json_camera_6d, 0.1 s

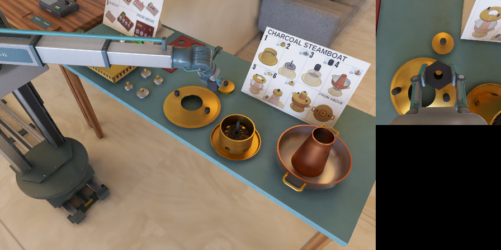R 113 -189 1202, 28 19 94, 86 38 -34, 47. Base. Camera 936, -3 -63 -78
{"arm": {"position": [0.113, -0.189, 1.202], "rotation": [0.420, -0.905, 0.060, 0.862, 0.378, -0.336], "gripper": 0.047}, "base": [0.000, 0.000, 0.000]}

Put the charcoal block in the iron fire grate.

{"arm": {"position": [0.131, -0.158, 1.136], "rotation": [0.467, -0.883, 0.040, 0.828, 0.422, -0.370], "gripper": 0.030}, "base": [0.000, 0.000, 0.000]}
